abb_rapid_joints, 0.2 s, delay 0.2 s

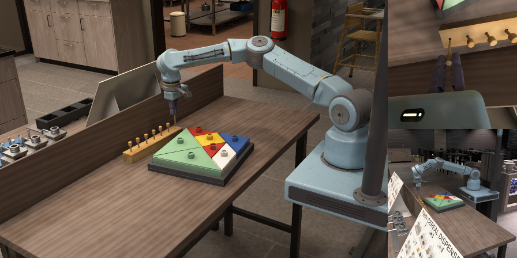R joints 21 72 74 66 143 -100 -108, 705 77 911, 0 0 -100, 0 100 0, 11. Torso joints 501. Base. Camera -274 1289 1530, 54 -74 -41, -82 -57 -4
MoveAbsJ [21.4,72.3,74.1,66.0,143.5,-100.1,-108.0], vmax, fine, tool0;
g_MoveTo 11.1;
Set_torso [501.3];
Set_base [0.0,0.0,0.0];

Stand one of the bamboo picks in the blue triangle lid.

MoveAbsJ [28.9,65.3,77.5,84.0,145.7,-97.4,-99.8], vmax, fine, tool0;
g_MoveTo 0.2;
Set_base [0.1,-0.1,0.0];
